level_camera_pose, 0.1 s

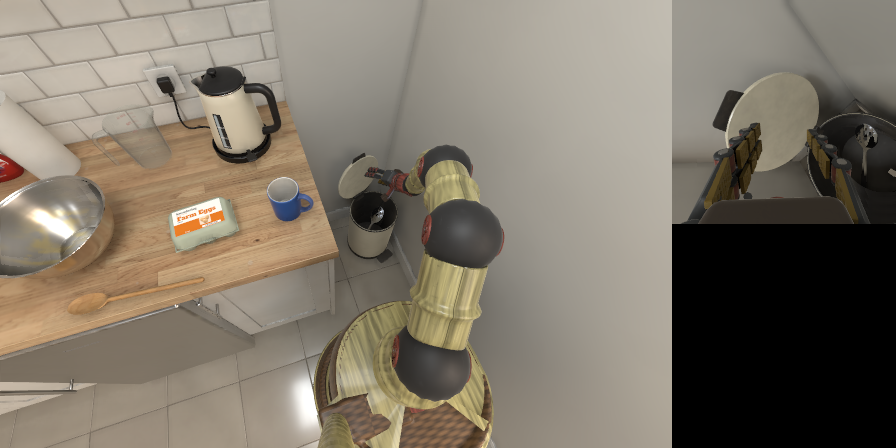R 179 1005 823, -38 65 66, 75 63 -18, 66. Camera 1571, 0 87 50, 100 0 0
R545751456462565566575563482066

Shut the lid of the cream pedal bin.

R541740459463564567566569471066
